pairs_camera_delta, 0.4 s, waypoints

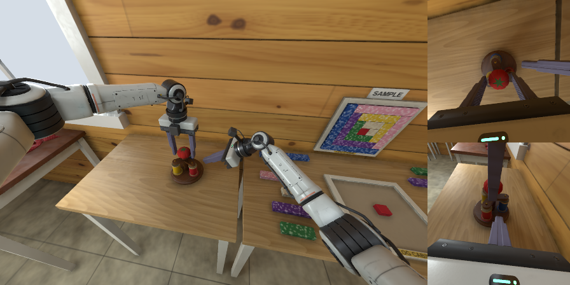R -30 77 636, -74 31 59, 33 -61 72, 0. L -124 43 609, 0 77 64, 97 15 -17, 70. Base. Camera 548, 0 -77 -64

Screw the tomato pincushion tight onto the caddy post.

R: position x=+0 y=+0 z=+0 | L: position x=+0 y=+0 z=+0 rotation rx=+0.1 ry=+0.0 rz=+0.0 grip=-19 | base forward=+0 left=+0 turn_left=+0.0
